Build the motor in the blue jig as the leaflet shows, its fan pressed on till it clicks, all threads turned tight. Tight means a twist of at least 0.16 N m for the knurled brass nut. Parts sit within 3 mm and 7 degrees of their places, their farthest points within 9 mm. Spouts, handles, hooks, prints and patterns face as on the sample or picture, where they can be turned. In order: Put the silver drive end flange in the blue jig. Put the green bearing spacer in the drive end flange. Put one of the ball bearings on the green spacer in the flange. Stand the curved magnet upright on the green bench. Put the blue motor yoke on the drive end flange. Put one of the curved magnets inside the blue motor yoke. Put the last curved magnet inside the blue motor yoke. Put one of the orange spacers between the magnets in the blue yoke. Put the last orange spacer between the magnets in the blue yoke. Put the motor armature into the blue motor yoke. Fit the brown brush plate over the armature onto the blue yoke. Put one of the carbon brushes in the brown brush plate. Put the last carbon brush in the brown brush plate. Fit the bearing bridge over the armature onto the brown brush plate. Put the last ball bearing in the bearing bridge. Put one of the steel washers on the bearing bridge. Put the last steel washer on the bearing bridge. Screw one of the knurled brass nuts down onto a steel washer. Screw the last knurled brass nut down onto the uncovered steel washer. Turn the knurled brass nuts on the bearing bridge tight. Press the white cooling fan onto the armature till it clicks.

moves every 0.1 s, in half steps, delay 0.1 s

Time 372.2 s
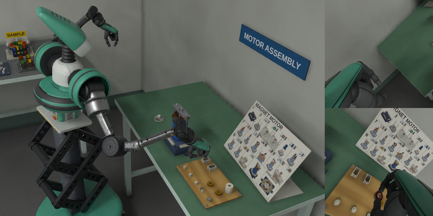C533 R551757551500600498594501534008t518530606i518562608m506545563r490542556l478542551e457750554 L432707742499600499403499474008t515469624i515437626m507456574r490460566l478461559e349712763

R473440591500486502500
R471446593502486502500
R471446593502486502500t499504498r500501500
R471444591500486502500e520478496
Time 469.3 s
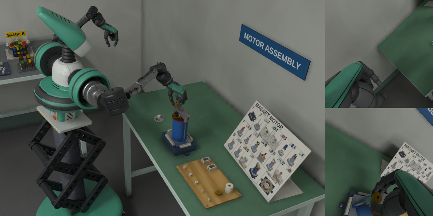C533 R528732622500600499600500501018t516529624i524561625m506563626r490540564l479539558e463686547 L431707742499600499403499474008t515469624i515437626m507456574r490460566l478461559e349712763

R501500494498558500500r500500497l501501498e551524533
R502500489498560502500t499515496r500500497l500500498e530466541
R500500490498572502500e511400559
R500500492498586500500t497517495i499494498m500494498r500501497l500500498e512390581
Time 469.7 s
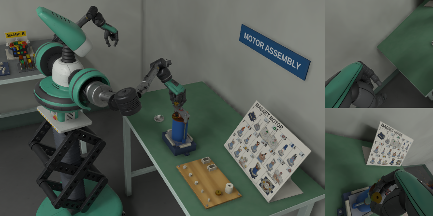C533 R529732622500600499590500456018t518528624i524561625m506560625r490540561l479540555e473688554 L432707742499600499403499474008t515469624i515437626m507456574r490460566l478461559e349712763

R500500492498600500500e520416594
R502500491498610500500m500496499r500501498l500501498e518428604
R503498493498614500500e518446600
R503496493498616500500i499496499m500497498r500501498l500501498
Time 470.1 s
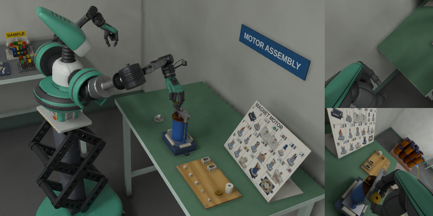C533 R528732623501600499540499408018t515526624i524560624m506559625r490541558l479540553e476668573 L431707742499600499403499474008t515469624i515437626m507456574r490460566l478461559e349712764

R503498493500586500500
R503498493500540500500
Rt505519495m500494498r499501499l500501500
hold
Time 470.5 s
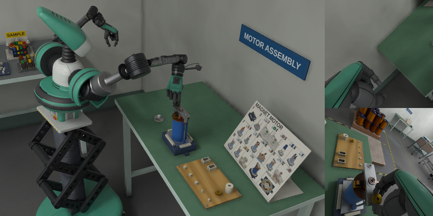C533 R528732623501600498482499402018t511527624i524559624m506561625r490542556l478541551e480665585 L432707742499600499403499474008t515469624i515437626m507456574r490460566l478461559e349712764

Rt506518495i499497499m500495498
Rt502509498i500499500m500498499
Rt499500500i500499500m500501500r501500500l500499500
Rt499499500i500501500
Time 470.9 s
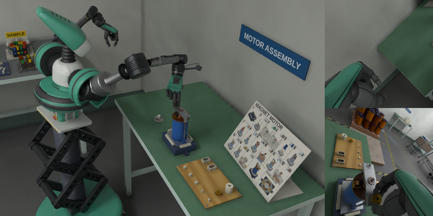C533 R528732623501600498482498402018t512526624i524559625m506560625r490543556l478542551e480665585 L431707742499600499403499474008t515469624i515437626m507456574r490460566l478461559e349712764

Rt499499500i500502500m500502500
Rt500500499i500504500m500503500
Rt500500499i500504500m500504500
Rt503500499i500507500m500507500r499499502l501498502
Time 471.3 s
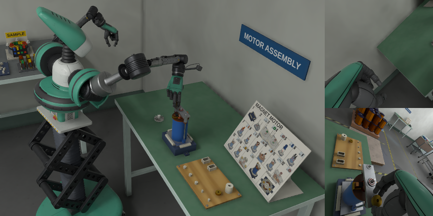C533 R529732622501600498482499402025t510522624i524561625m506562625r491543556l478541551e480665585 L432707742499600499403499474008t515469624i515437626m507456574r490460566l478461559e349712764

Rt504500500i500506501r499498506l501498505
Rt505501500i500505501r500499505l501499504
Rt504502500
Rr500500502l500500502
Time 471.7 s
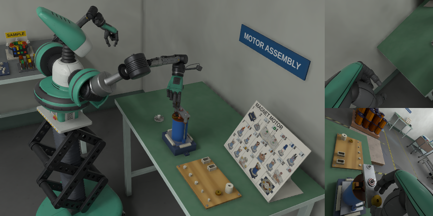C533 R529732622501600499482499402033t514521624i524568625m506569625r490541561l478539555e480665585 L432707742499600499403499474008t515469624i515437626m507456574r490460566l478461559e349712764

Rt500501500
Rt500501501r500500502
Rt499501501r500500502l501500502
Rt499500500i500502500m500502500r500500502
R498492500t499498500i500503500m500503500r500500502
R498482498l500500501
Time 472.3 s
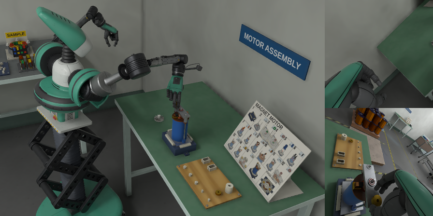C533 R529732622500600499482499402034t515522625i524570625m506570625r490541564l479539558e480665585 L432707742499600499403499474008t515469624i515437626m507456574r490460566l478461559e349712764

R501466496500496500500r500499501l500500501
R507452493500490500500t500501500r500499501
R521464471500482500500
R540496443500476500500e487500466
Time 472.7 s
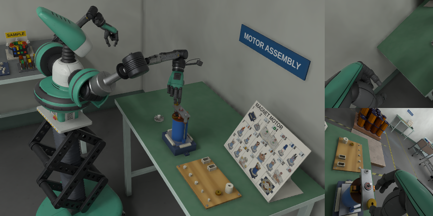C533 R530724621501600499487499401036t515521625i524572625m506572625r490540566l479539559e478663584 L431707742499600499403499474008t515469624i515437626m507456574r490460566l478461559e349712764

R554522422500472500500e486504460
R559532417502472500500e491516455
R557536418500472500500
R558538419500472498500
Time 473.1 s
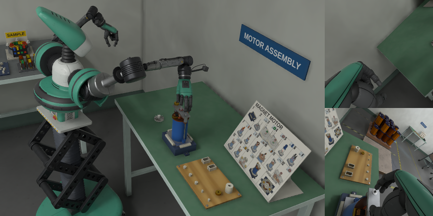C533 R541728604500600500507500400036t515521625i524572625m506572625r490540566l479539559e476665576 L432707742499600499403499474008t515469624i515437626m507456574r490460566l478461559e349712763

R558538419500472498500
R558538419500472498500
R555540418500472498500
R553540416500472498500
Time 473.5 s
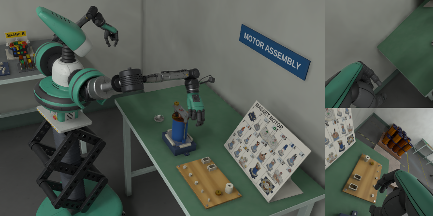C533 R553736586500600499527499404036t515521625i524572625m506572625r490540566l479539559e475673566 L431707742499600499403499474008t515469624i515437626m507456574r490460566l478461559e349712763

R551542417500472498500
R547544415500472498500
R542544414500472498500
R540546413499472496500
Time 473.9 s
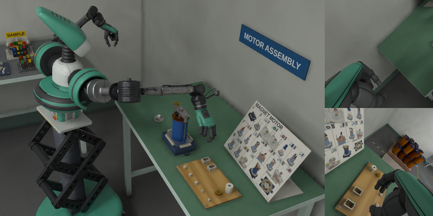C533 R563744568500600499546500411036t515521625i524572625m506572625r490540566l479539559e474681558 L432707742499600499403499474008t515469624i515437626m507456574r490460566l478461559e349712763

R536548412499472496500
R529548411500472498500
R525550410500474498500
R521552408500474498500
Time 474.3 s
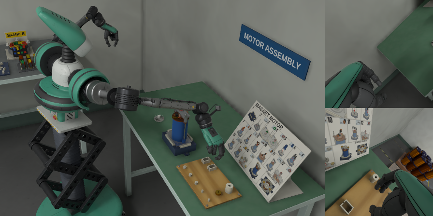C533 R570754548500600499563499422036t515521625i524572625m506572625r490540566l479539559e472687553 L432707742499600499403499474008t515469624i515437626m507456574r490460566l478461559e349712763

R517554409502472498500
R517554411502472498500
R514558424499474496500
R511564443499476496500
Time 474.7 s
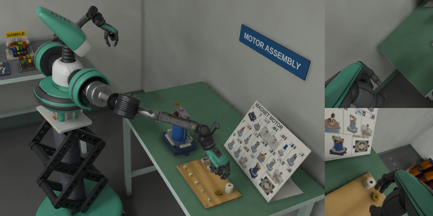C533 R573766529500600500577500437036t515521625i524572625m506572625r490540566l479539559e472694551 L431707742499600499403499474008t515469624i515437626m507456574r490460566l478461559e349712763

R506558466500482498500
R502542487
R500522498
R500508498
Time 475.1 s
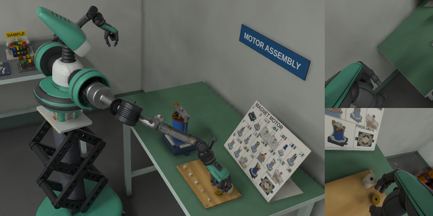C533 R574777523501600500584499445036t515521625i524572625m506572625r490540566l479539559e473702551 L432707742499600499403499474008t515469624i515437626m507456574r490460566l478461559e349712763

hold
hold
hold
R499496496498500500500
R498492490
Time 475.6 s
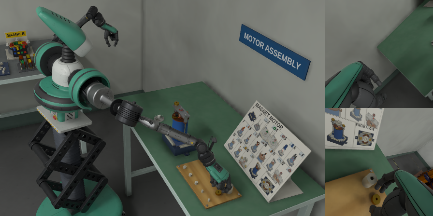C533 R574777522501600499584499445036t515521625i524572625m506572625r490540566l479539559e474703551 L432707742499600499403499474008t515469624i515437626m507456574r490460566l478461559e349712763

R500490488498500498500
R500492488
R498496492
hold
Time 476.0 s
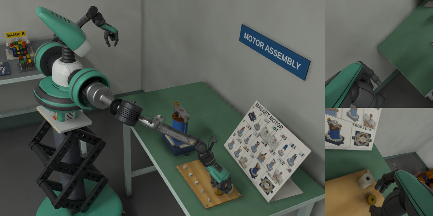C533 R574776520502600498584497445036t515521625i524572625m506572625r490540566l479539559e473702551 L431707742499600499403499474008t515469624i515437626m507456574r490460566l478461559e349712763

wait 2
R500508500
R498516500
R498526500500502502500
R500528500
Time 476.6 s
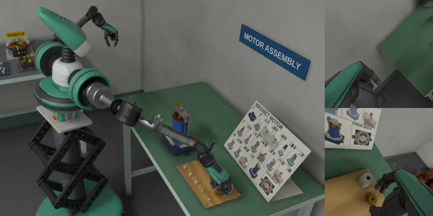C533 R573777520502600498584498445036t515521625i524572625m506572625r490540566l479539559e474703551 L431707742499600499403499474008t515469624i515437626m507456574r490460566l478461559e349712763

R500522502
R500512502
R500504500
hold
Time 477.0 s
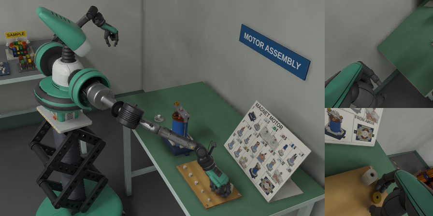C533 R574782520501600498583498444036t515521625i524572625m506572625r490540566l479539559e475706551 L432707742499600499403499474008t515469624i515437626m507456574r490460566l478461559e349712763

hold
Rt500506500i500495500m500495500
hold
Rt500506500i500495500m500495500
Rt500505500i500494500m500495500
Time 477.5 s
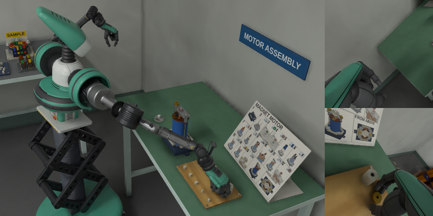C533 R574782520501600498583498444028t515526625i524568626m506568625r490540566l479539559e475706551 L432707742499600499403499474008t515469624i515437626m507456574r490460566l478461559e349712763

Rt500505500i500495500m500495500
Rt500505500i500494500m500495500
Rt500504498i500498499m500499499
Rt501511496i499496498m500496498r500501498l500500498
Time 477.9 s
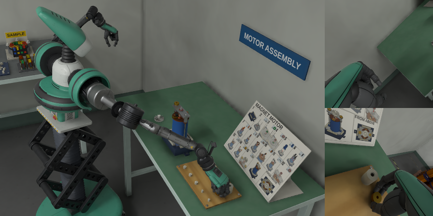C533 R574782520501600498583498444020t515529625i524563626m506564626r490540566l479539559e475706551 L431707742499600499403499474008t515469624i515437626m507456574r490460566l478461559e349712763

Rt502517494i499493497m500494497r500500497l501500497
Rt502517495i498491498m500492497r500500497
Rr500500497l501501497
Rr500500497
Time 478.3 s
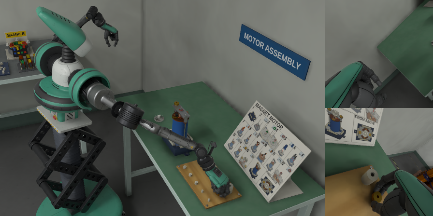C533 R574782520501600498583498444017t515531624i524563625m506564625r490540563l479539557e475706551 L432707742499600499403499474008t515469624i515437626m507456574r490460566l478461559e349712763

Ri499491497r500500497l500500498
Rr500500497l500500498
hold
R500494498r500501497l500501498
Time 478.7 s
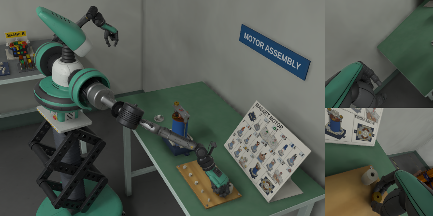C533 R574782520501600498583498444017t515531624i524563626m506564625r491540560l479540554e475706551 L432707742499600499403499474008t515469624i515437626m507456574r490460566l478461559e349712763

R500484498
R494470509500496500500
R487460527500488500500r499501499l500501499
R476452545500478500500
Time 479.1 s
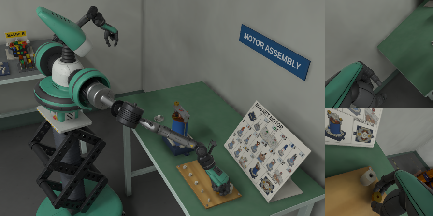C533 R573779521501600498584498445017t515531624i524563625m506564625r491541557l479541552e474704551 L432707742499600499403499474008t515469624i515437626m507456574r490460566l478461559e349712763

R468446563500470500500
R463444572500466502500r500502499
R462444577500464502500
R464442578500462502500
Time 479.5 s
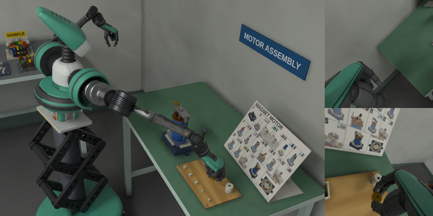C533 R568769533501600497593498463017t515531624i524563625m506564625r490542556l478541551e467688549 L431707742499600499403499474008t515469624i515437626m507456574r490460566l478461559e349712763

R464442578502462502500
R464442578502462500500
R464442576500464500500
R464442576500464502500
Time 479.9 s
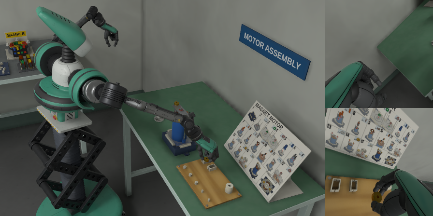C533 R560757550501600497599499490017t515531624i524563625m506564625r490543556l478541551e457679547 L432707742499600499403499474008t515469624i515437626m507456574r490460566l478461559e349712763

R464442578502462502500
R464440578502462502500
R464440578500462500500
R464442578500462500500
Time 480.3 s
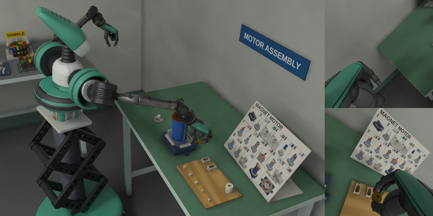C533 R552745566501600497599499516017t515531624i524563625m506564625r490543556l478541551e449676544 L432707742499600499403499474008t515469624i515437626m507456574r490460566l478461559e349712763

R464442578502462502500
R464440576502464502500e493504495
R464442576500464502500
R466444574500464502500
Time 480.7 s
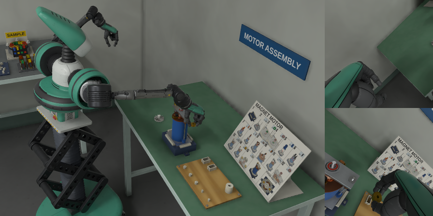C533 R545733583501600498591500542017t515531624i524563625m506564625r490543556l478541551e445677542 L431707742499600499403499474008t515469624i515437626m507456574r490460566l478461559e349712763

R469450569500466500500
R475468550500474500500
R487496527
R496510509502496502500
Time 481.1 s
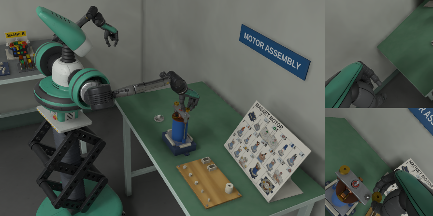C533 R538724597501600497579501562017t515531624i524563625m506564625r490543556l478541551e447679542 L431707742499600499403499474008t515469624i515437626m507456574r490460566l478461559e349712763

R498508502
hold
hold
hold
R500504500502500500500
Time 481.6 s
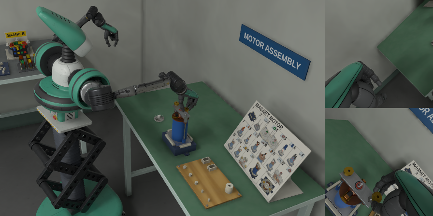C533 R538725598501600498577501563017t515531624i524563625m506564625r490543556l478541551e447680542 L432707742499600499403499474008t515469624i515437626m507456574r490460566l478461559e349712763

R502508500502500498500
R502514500504500497500
R502516500506502497500
R500516500504502497500
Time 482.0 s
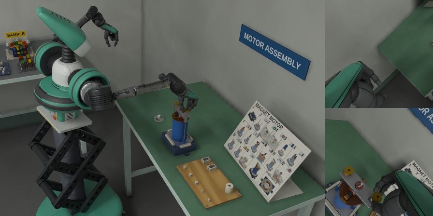C533 R538727598502600499577499563017t515531624i524563625m506564625r490543556l478541551e447680541 L432707742499600499403499474008t515469624i515437626m507456574r490460566l478461559e349712763

R500514500502500498500
R500512500t503515496i498491497m500492497
R500508500
R500504500
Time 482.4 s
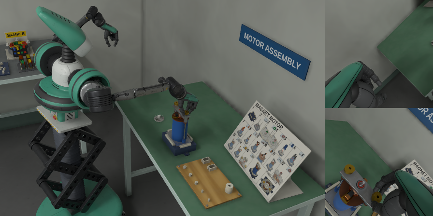C533 R538730598503600501578497563017t515531624i524562625m506564625r490543556l478541551e446681541 L431707742499600499403499474008t515469624i515437626m507456574r490460566l478461559e349712763

hold
hold
R500502500500524500500
R500502498500550500500e479436527
R500504498500568500500
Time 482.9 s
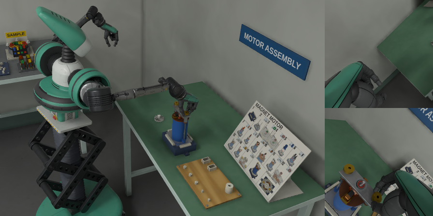C533 R539731598504600501582496558017t516530624i524562625m506563625r490543556l478541551e446679541 L432707742499600499403499474008t515469624i515437626m507456574r490460566l478461559e349712763

R499504496500578500500
R500506498500582502500e501418567
R500506498500584502500e522464541
R499506496498588500500e543504514
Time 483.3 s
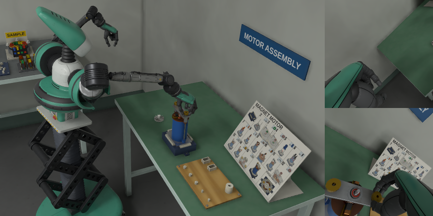C533 R539730599504600499600496508017t516531624i524563625m506563625r490543556l478541551e443660554 L431707742499600499403499474008t515469624i515437626m507456574r490460566l478461559e349712763

R501506496498596500500e570532505
R501504494498606500500e584526524
R502504491498612500500
R502506491498612500500t499516495m499495498e578488576
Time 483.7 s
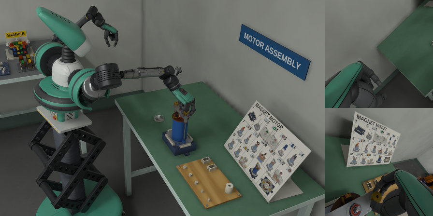C533 R539730599504600498581495442017t518530624i524563625m506562625r490543556l478541551e456663557 L431707742499600499403499474008t515469624i515437626m507456574r490460566l478461559e349712763

R502504489498612500500e569486584
R502504487498612500500e563494583
R500504488498612500500i499494498e558506578
R500502488498612502500e552516569
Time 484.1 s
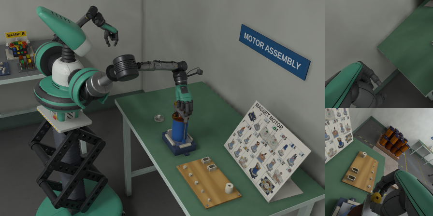C533 R539731600503600496514496401017t516528625i524560625m505560624r490543556l478541551e471661573 L431707743499600499403499474008t515469624i515437626m507456574r490460566l478461559e349712763

R500502488498612502500e545520565
R500502488498608500500i499497499m501498499e540526549
R500502488498574500500t503520494e525522526
R500502488500532500500t505520495
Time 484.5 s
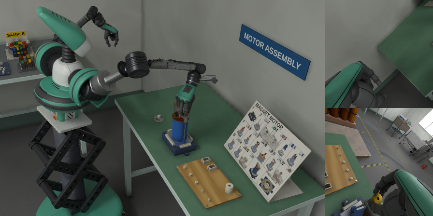C533 R539731600500600496438497421017t513527625i523559624m506561624r490543556l478541551e481665587 L432707743499600499403499474008t515469624i515437626m507456574r490460566l478461559e349712763

hold
hold
Rt506517496
Rt502507499i500499500m500498500
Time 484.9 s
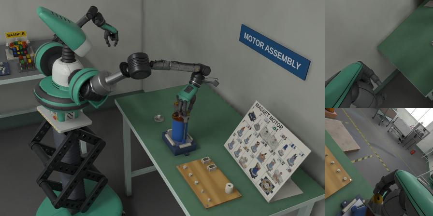C533 R539731600500600496428497430018t512527625i523559624m506562624r490543556l478541551e482666588 L431707742499600499403499474008t515469624i515437626m507456574r490460566l478461559e349712763

Rt499500500i500501500m500501500
Rt500499500
Rt501500499i500503500m500502500
Rt501500499i500503500m500503500
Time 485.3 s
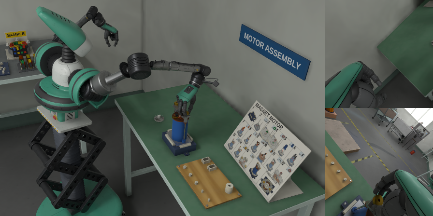C533 R539731599500600496428497431022t510523625i523559624m506562624r490543556l478541551e482666587 L432707742499600499403499474008t515469624i515437626m507456574r490460566l478461559e349712763

Rt501500499i500504500m500503500
hold
Rt502501500
R498498502502478500500t502502500
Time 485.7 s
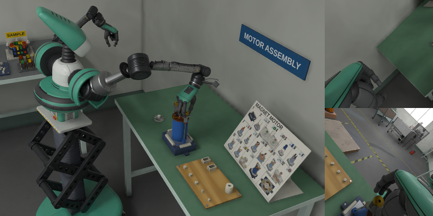C533 R539731598500600496428497431028t511521624i523564624m506566624r490543556l478541551e482666587 L432707742499600499403499474008t515469624i515437626m507456574r490460566l478461559e349712763

R497496507504450499500
R495496507504424499500
R497498505504404501500t500502500
R498498502502394502500e455480446
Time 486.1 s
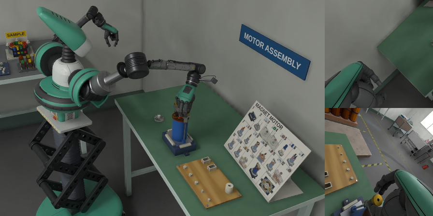C533 R539731599501600498454498411028t513522624i523564624m506566624r490543556l478541551e478663584 L432707742499600499403499474008t515469624i515437626m507456574r490460566l478461559e349712763

R498500502500392500500t499500500
R498500502500392500500
R499500504502390502500i500501500r500499502l500499501e443510417
R499500504502390502500t501501500i500502501m500501501r500496504l500499504
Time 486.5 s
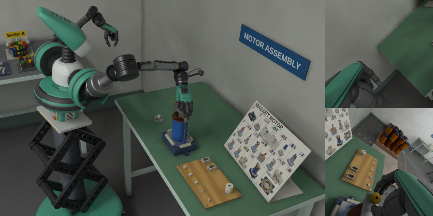C533 R539731599501600498532498405027t512523624i523564624m506566624r490543556l478541551e468661570 L431707742499600499403499474008t515469624i515437626m507456574r490460566l478461559e349712763

R499498504500392500500t502502500i500502501r500498506l500499503e436526421
R499498504500392500500
R499498504500392500500t501501500r500500502l500500502
R501498504502396500500r500500501
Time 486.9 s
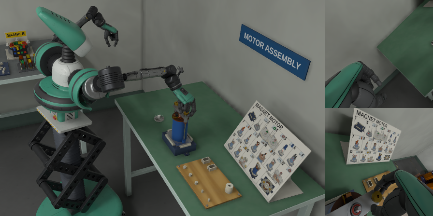C533 R539731599500600498591499458027t514524624i523567625m506567625r490541561l478540554e455667553 L431707742499600499403499474008t515469624i515437626m507456574r490460566l478461559e349712763

R500496502502402500500
R502494502500404500500m500500499
R502496502500406500500l501499501
R502498502500404500500i500501500r500500501
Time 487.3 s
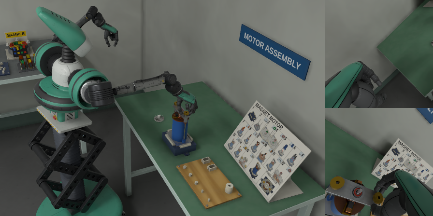C533 R538731599500600498596501530027t514525624i523567625m506567625r490541562l478540556e447678543 L431707742499600499403499474008t515469624i515437626m507456574r490460566l478461559e349712763

R500498500500398500500t501500500r500500502l501500501
R500498500500392500500t501501500m500500501r500500502l500500502
R502498500500390500500
R502498500498390500500
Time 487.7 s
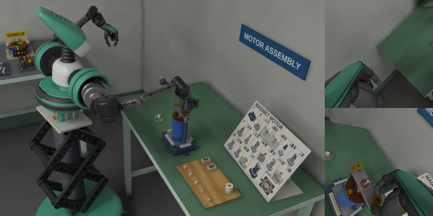C533 R538731599500600498550501586028t515524624i523567625m506568625r490541564l479540558e456693541 L431707742499600499403499474008t515469624i515437626m507456574r490460566l478461559e349712763

R502498500498390500500
R502500500498404500500
R500500500498444502500t499503500
Rt499504499
